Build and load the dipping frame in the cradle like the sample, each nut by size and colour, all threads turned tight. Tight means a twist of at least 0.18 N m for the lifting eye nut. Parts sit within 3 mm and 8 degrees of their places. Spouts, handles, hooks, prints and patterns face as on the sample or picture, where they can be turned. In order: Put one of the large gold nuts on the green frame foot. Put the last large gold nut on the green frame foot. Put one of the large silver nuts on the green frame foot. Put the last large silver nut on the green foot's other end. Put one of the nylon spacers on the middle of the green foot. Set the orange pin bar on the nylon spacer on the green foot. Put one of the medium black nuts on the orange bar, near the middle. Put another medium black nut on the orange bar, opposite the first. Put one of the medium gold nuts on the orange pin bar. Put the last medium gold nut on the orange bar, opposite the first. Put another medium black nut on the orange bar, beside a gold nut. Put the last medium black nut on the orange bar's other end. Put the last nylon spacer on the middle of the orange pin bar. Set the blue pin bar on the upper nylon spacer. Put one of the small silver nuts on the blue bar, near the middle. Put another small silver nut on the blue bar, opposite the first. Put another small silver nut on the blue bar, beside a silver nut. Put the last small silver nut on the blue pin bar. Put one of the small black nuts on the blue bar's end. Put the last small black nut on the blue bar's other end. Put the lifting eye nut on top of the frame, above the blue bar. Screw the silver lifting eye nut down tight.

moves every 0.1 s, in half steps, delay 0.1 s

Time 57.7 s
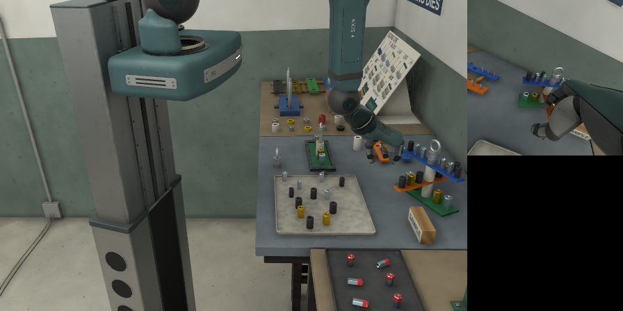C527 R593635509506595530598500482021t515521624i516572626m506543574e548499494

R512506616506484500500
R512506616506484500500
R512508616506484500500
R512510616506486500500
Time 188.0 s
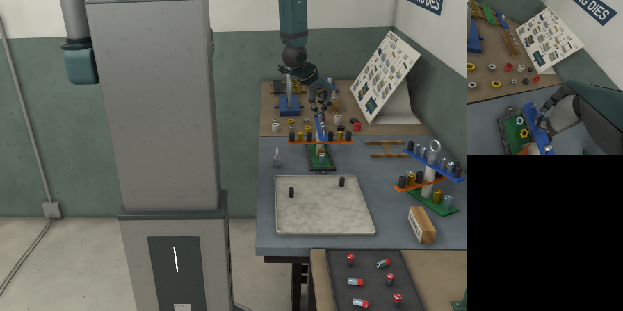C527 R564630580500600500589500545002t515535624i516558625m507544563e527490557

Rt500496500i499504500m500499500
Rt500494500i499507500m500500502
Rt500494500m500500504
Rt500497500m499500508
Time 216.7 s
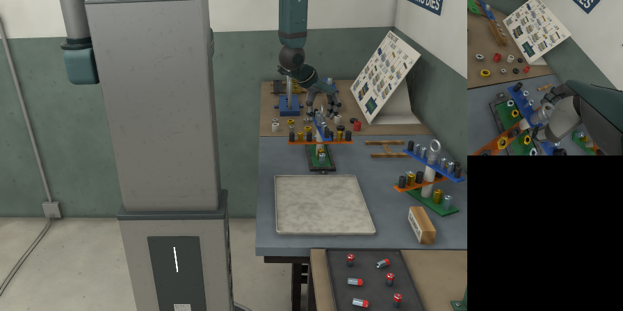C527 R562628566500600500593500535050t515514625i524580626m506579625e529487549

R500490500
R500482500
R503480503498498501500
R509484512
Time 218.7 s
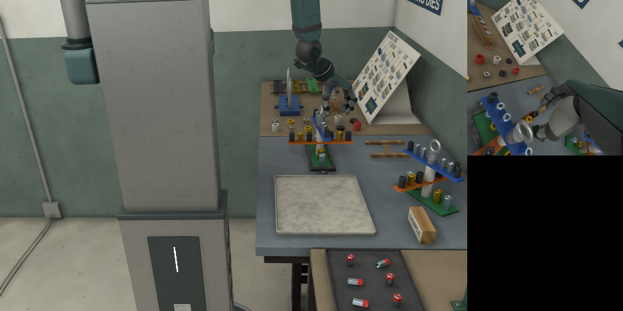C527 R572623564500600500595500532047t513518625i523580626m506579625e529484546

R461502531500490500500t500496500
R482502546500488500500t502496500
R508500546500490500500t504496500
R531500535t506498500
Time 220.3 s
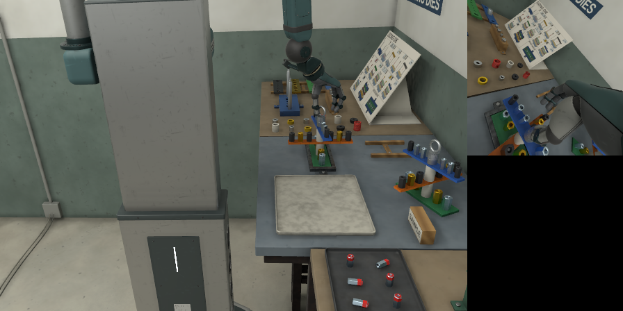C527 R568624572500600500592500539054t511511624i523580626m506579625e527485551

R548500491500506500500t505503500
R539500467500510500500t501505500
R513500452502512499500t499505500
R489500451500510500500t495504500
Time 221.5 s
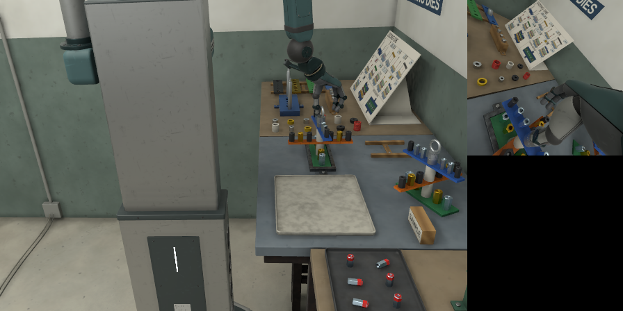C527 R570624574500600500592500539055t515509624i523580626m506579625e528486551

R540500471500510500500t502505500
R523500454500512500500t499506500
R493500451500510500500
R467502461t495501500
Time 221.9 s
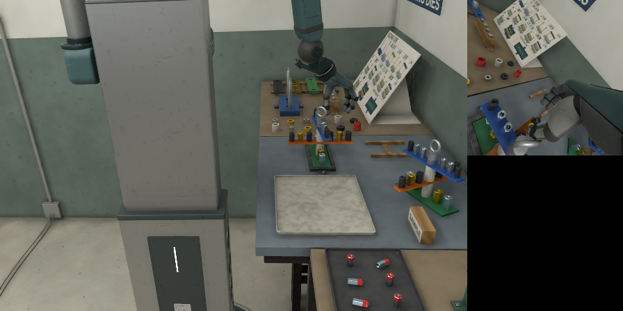C527 R576624566500600500595500533047t519518624i523580626m506579625e530486547

R452502487500498500500t496498500
R451502513499494498500t497497501
R467500535500490500500t500496501
R484500545500490500500t501496501
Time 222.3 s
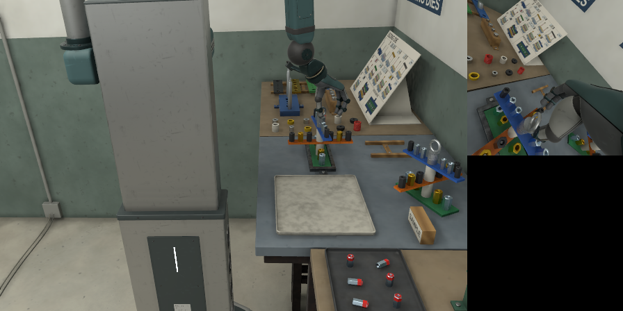C527 R567625567500600500593500536048t512516625i523580626m506579625e528485549

R496500534500492500500t503497500
Rt505499500
R501500504t504501500
Rt503503500
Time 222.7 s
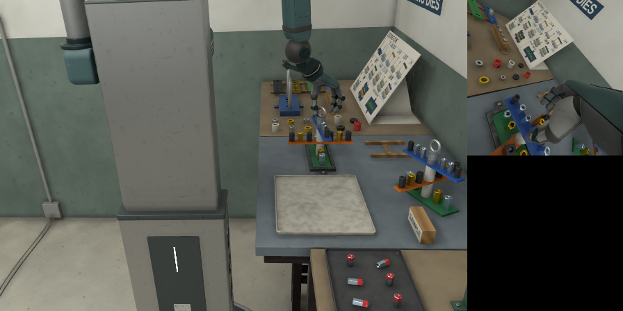C527 R567625572500600500592500539054t515511625i523580626m506579625e527485551

hold
Rt502504499
R498492501t501504499
R494478500500498500500t501504499
R490468497489484500500t500504500
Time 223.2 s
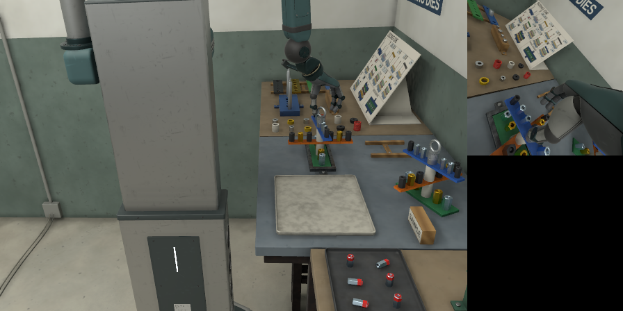C527 R567624572500600500592500539052t517512624i523580626m506579625e527485551

R487466494471460499500t499504500
R486472493458440497500t498501500
R488478492454432499500
R489484494454430499500t499498501
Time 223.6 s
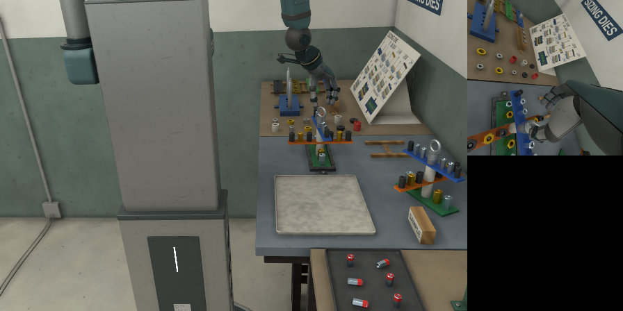C527 R564617570505598479576510564049t516516624i523580626m506579625e523478551

R491488493457428500500
R491490493459426499500
R491492493461426500500
R489492494464426502500
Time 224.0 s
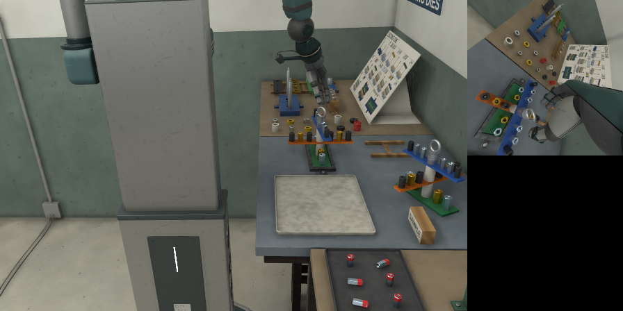C527 R563614567525587457530536588051t515514625i523580626m506579625e520474552

R488494492465424503500
R488496492467424503500
R488496492469422504500
R488498492472422505500
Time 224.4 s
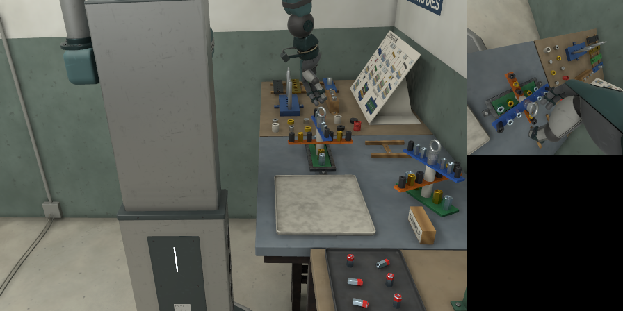C527 R561613566545578456488554583051t515514625i523580626m506579625e518472553

R487500490472422505500
R487500490474422506500
R487500488477420507500
R487502488478420509500
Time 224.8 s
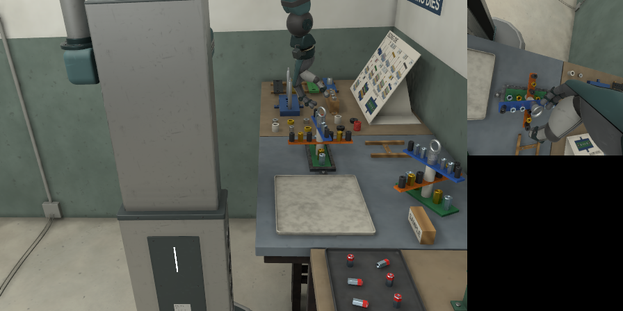C527 R559613565563573472447566553051t515514625i523580626m506579625e517472553

R487504488480420510500
R485504489483420511500
R485502489486418512500
R487502490488428513500
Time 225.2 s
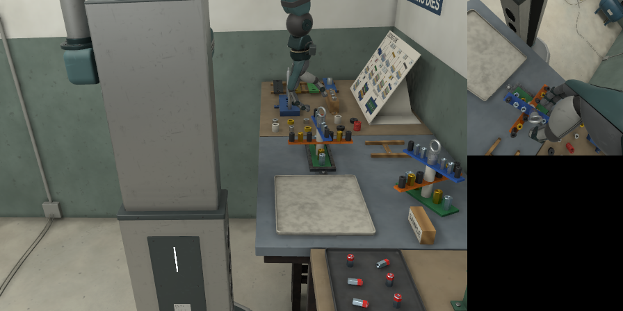C527 R556614563565576504424565499051t515514625i523580626m506579625e518471552

R493502492493448509500
R496502495496470506500
hold
hold
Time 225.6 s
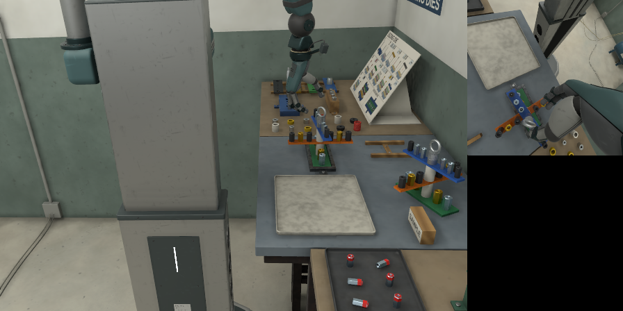C527 R554614563558580517424560477051t515514625i523580626m506579625e518472551

R500500500500500500500
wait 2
Rt504502500i501503500m501501500
Rt529518498i501515499m501511501
Rt550540485i502542489m500535500
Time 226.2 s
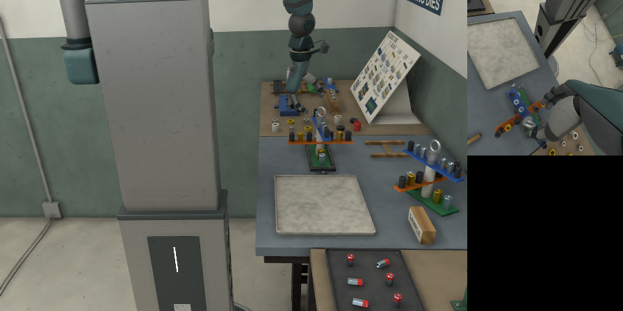C527 R554614563558580517424560477051t523517625i524584626m507582626e518472551

Rt549560468i502551479m499557489
Rt520568455i501540479m498558477
Rt489556461i501521485m498539477
Rt488530477i500509492
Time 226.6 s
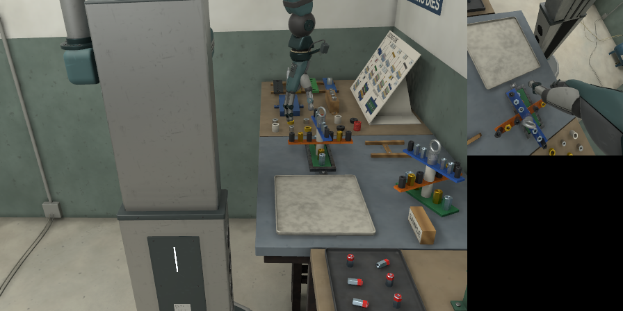C527 R554614563558580517424560477036t568590583i526636605m505647608e518472551

Rt496510491i499500500m499504496
Rt500493505i493478516m499478515
Rt493478513i490445526m499430520
Rt480465513i493421519m501401488
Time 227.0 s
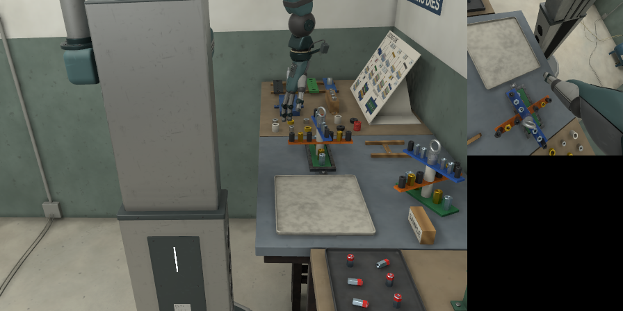C527 R554614563558580517424560477013t560593583i520617619m504625621e518472551

Rt468457502i498430506m502419459
Rt469464493i501460497m502460456
Rt479476492i501488498
Rt491490496i500498500
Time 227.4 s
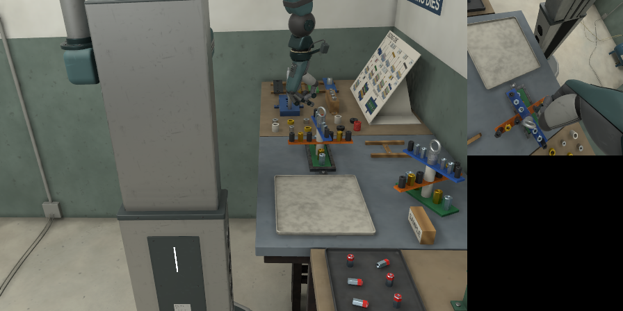C527 R554614563558580517424560477000t526548583i517551625m506544580e518472551

Rt498497499i499501500m501500494
R505510502t498498499i500497499
R514528507i500497499
R522540511m500500499
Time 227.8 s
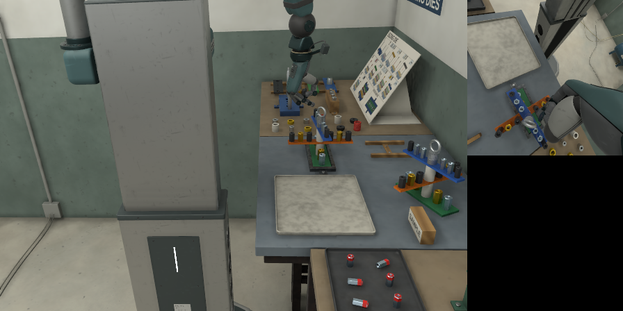C527 R556616563558580517424560477000t522545581i517549625m506544574e520474552

R529538512
R530530511
R529522512
R526516511
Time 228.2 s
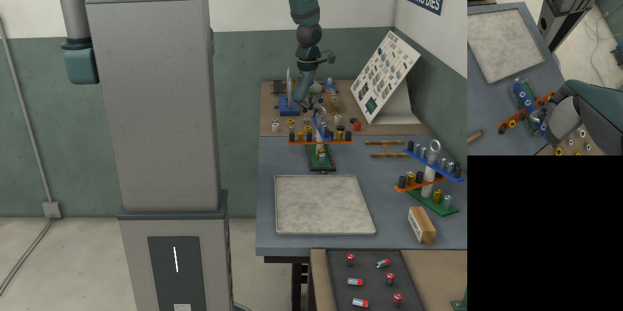C527 R561623566557580517423560477000t521544580i517548624m506544574e524481554

R521512509
R513508506500518500500
R505502502500548500500i500498500
R503500501500572500500i500501500
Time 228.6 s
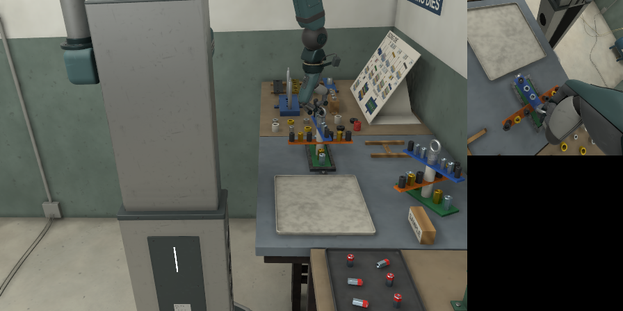C527 R565625567559580512422560483000t521544580i517548624m506544574e525484554

R503500501500580500500i500499500
R503500501500580500500i500501500
R502498499500580500500
R502500499500580500500
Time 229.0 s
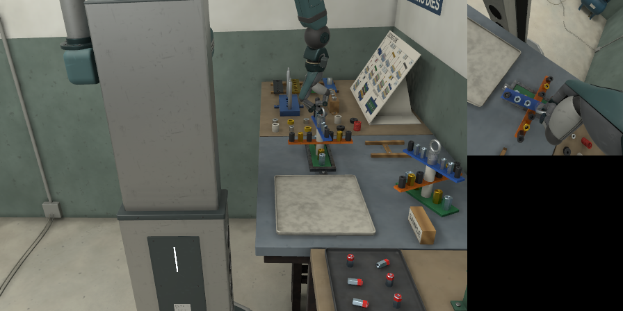C527 R565625566556580479425560527000t521544580i517546624m506544574e525485556

R502500499500582500500i500501500
R502500499500582500500i500502501
R502500499500580500500
R501500497500580500500
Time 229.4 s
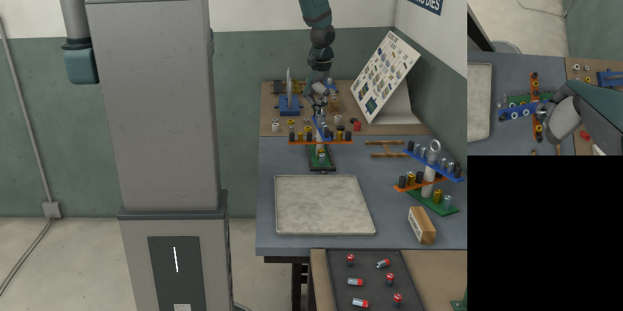C527 R565625565536580452452560564000t521544580i518547624m506544574e526487556

R499500498500582500500i499500500
R499500498500582500500m500500501
R499500498500580500500
R499500498500580500500i500501500
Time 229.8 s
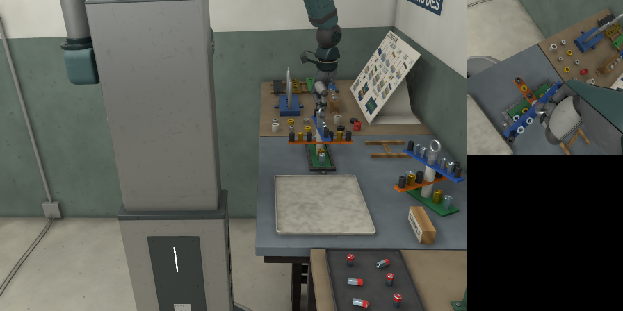C527 R564625564500580440500560580000t521544580i517546624m506544574e528489554

R499500498500580500500
R499500496500582500500
R499500496500582500500i499503501m499499501
R499500496500580500500i499504502
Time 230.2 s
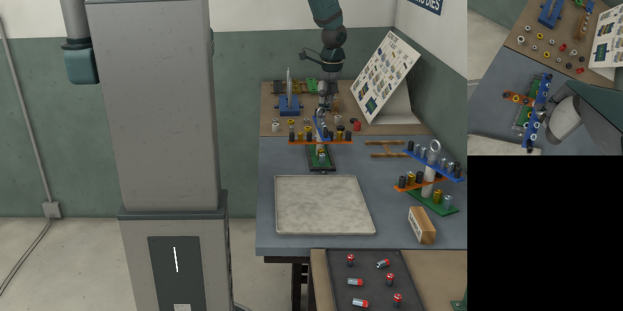C527 R562625564467580449543560567000t521544580i518546623m506544575e529489552

R499502498500580500500i499503501
R497502499500582500500
R497500497499582498500i500502501
R497500497499576498500i499503501m500501500
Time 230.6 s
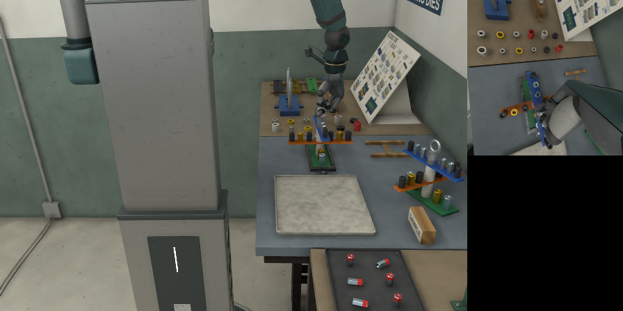C527 R561625564445579474572561534000t521544580i518546623m505543575e530489549

R497500499499564498500
R497500499501550497500i500501500m501501500
R497500499501540497500
R498502501499528498500i499502501
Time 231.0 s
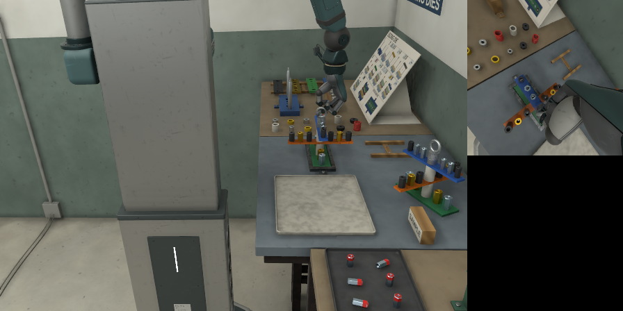C527 R561625565440580496579561506000t521544580i518545623m506544575e530488548

R498500501500514500500i500501501
Ri500500501
R498500501501502497500i500499500
R500500500i500498499
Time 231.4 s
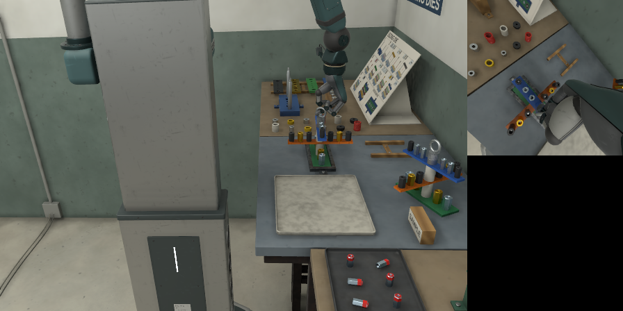C527 R561625565439579499579561501000t521544580i518543623m506544574e530488548

Ri500501500
Ri500501500
Ri500501500
R503496501501490497500i500502500
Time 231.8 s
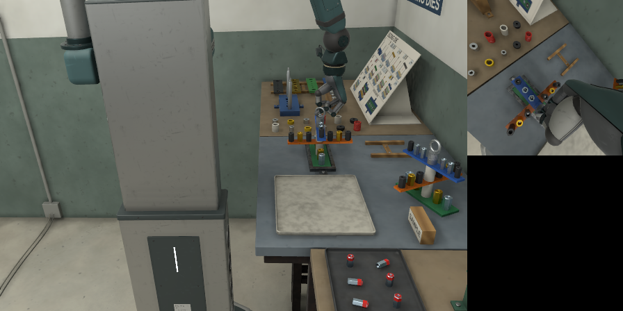C527 R561625565439579499579561501000t521544580i518542622m506544574e530488548

R503496501501466497500i500503500
R503496501503446497500i499503500
R501496502503438497500i499503501
R498498501501436497500i499504501
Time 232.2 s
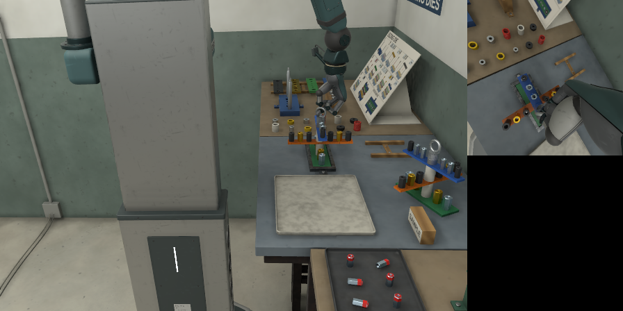C527 R562625565443579479575561527000t521544580i518545624m506544574e530489549

R497498499501436497500i499504501
R505494507501448497500i499504501
R516486517500472500500i499505501
R526474526500490500500
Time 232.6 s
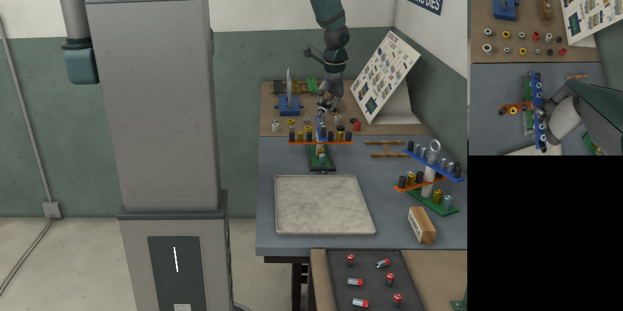C527 R563624565453580462562560551000t521544580i517548624m506544575e530489550

R529466529500496500500i499504501
R526454528i500502501
R522444523500498500500i500501500
R522432522500498500500i500499500
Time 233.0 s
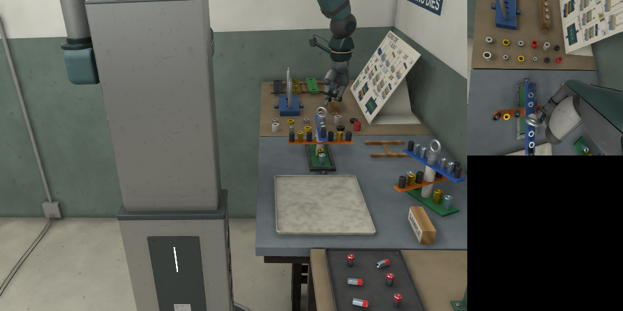C527 R569615571455580460560560553000t521544580i517549625m506544575e527486552

R518426519500498500500i500499500
R517430517500498500500
R512444513
R507466508
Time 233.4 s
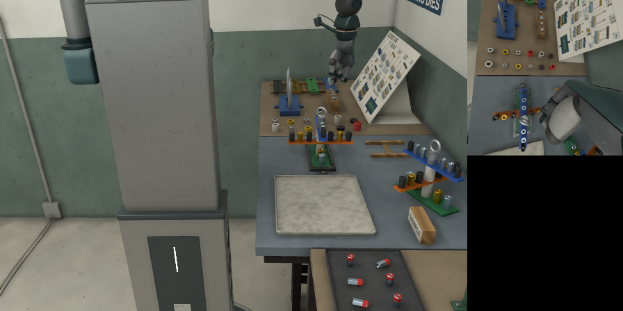C527 R572601574455580460559560553000t521544580i517547624m506544575e524479552

R503484503
hold
R500500500
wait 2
Rt500500502i499504501
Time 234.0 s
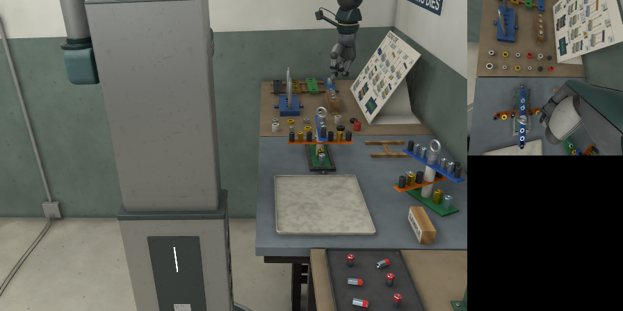C527 R573599575455580460559560553000t521544580i517547624m506544575e523479551

Rt499498516i498518504m499501511
Rt497482538i499537505m498509532
Rt495454541i502549501m498538547
Rt496449527i502541497m498559538
Rt497461507i505527495m500553518
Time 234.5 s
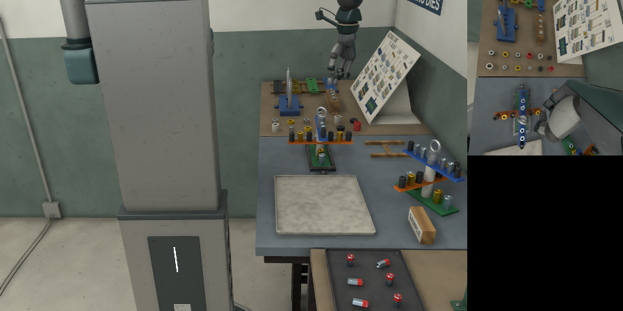C527 R573599575455580460559560553043t517517623i517587628m504564617e523479551

Rt499481498m500528503
Rm500511499
hold
hold
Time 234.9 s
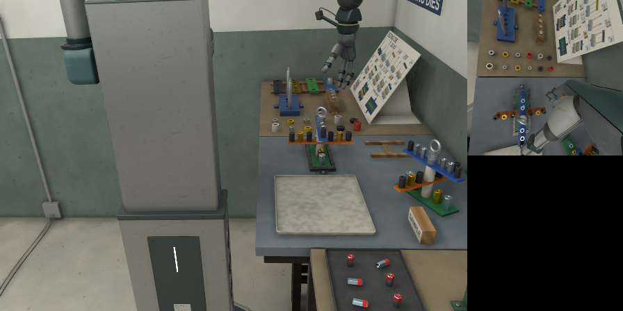C527 R573599575455580460559560553096t515489623i521603625m504604626e523479551

hold
hold
hold
hold
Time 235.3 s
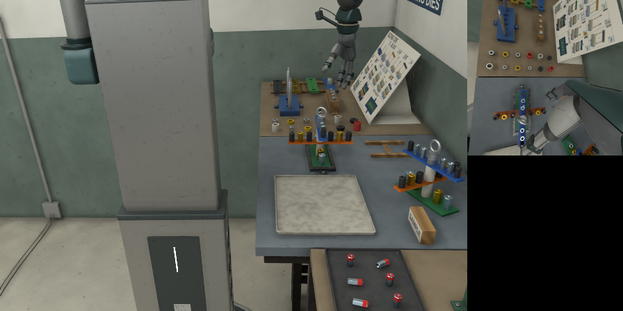C527 R573599575455580460559560553096t515488623i521603625m504607625e523479551

hold
hold
hold
hold
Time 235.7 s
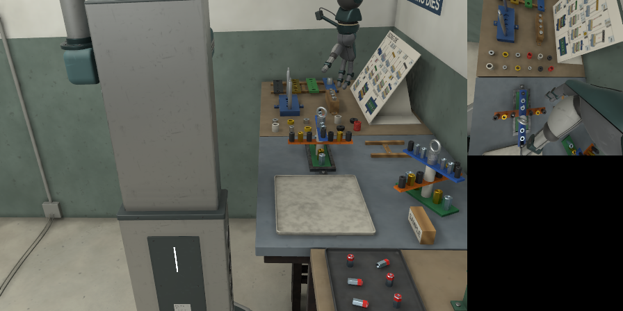C527 R573599575455580460559560553096t515488623i521603625m504607625e523479551

done
